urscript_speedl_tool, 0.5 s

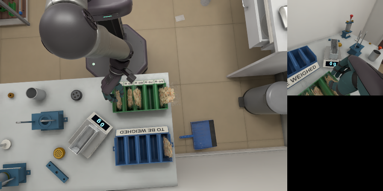R -115 852 82, 25 89 -39, -84 0 -54, 15, tips 16 32 124, 21 62 126, 4 62 125, -12 62 121, -28 65 110. Base. Camera 1037, 0 99 10, 100 0 0

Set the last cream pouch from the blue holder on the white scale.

speedl(in_tool([0.123, -0.042, -0.029, -0.03, 0.02, 0.07]), a=5)
rq_move(176)
set_thumb([-0.002, -0.016, 0.000])
set_index([-0.001, 0.014, 0.000])
set_middle([0.000, 0.013, 0.000])
set_ring([0.000, 0.012, -0.001])
set_little([0.002, 0.014, 0.000])
set_base([0.000, 0.000, 0.000])
